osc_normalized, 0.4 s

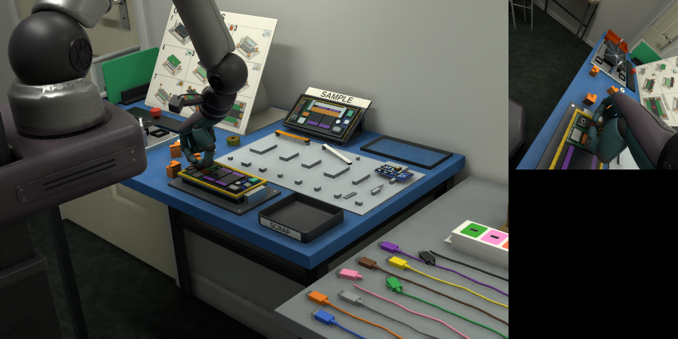R 386 163 29, -3 -6 -100, -1 100 -6, 2, tips 17 34 106, 18 57 108, 7 45 65, -10 42 57, -22 42 52. Base. Camera -308 -952 617, 54 73 -42, 78 -63 -8

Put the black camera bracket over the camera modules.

[-0.003, 0.003, -0.015, 0.000, 0.000, 0.000, 1.00, 0.000, 0.000, 0.000, 0.000, 0.000, 0.000, 0.000, 0.000, 0.000, 0.000, 0.000, 0.000, 0.000, 0.000, 0.000, 0.000, 0.000, 0.000]
